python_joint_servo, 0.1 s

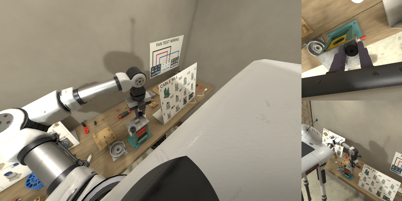R joints -25 100 77 126 74 94 -90, 528 -240 177, 0 0 -100, -23 -97 0, 26. Torso joints 661. Base. Camera 232 -54 607, 54 -48 -69, -66 -75 0
arm.servo_j([-0.435, 1.753, 1.344, 2.197, 1.287, 1.644, -1.562])
arm.gripper.move(0.026)
torso.move(0.661)
base.move(0.000, 0.000, 0.000)

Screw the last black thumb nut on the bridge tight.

arm.servo_j([-0.425, 1.706, 1.320, 2.200, 1.309, 1.691, -1.097])
arm.gripper.move(0.020)
